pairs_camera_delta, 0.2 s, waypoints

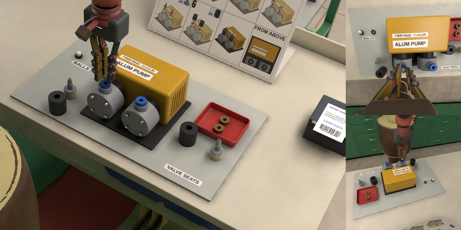R -160 -102 1361, -9 70 71, 86 41 -30, 13. Camera 1880, 9 -69 -72

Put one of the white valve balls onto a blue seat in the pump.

position x=-2 y=+8 z=+6 rotation rx=+0.1 ry=-0.5 rz=+0.2 grip=-5
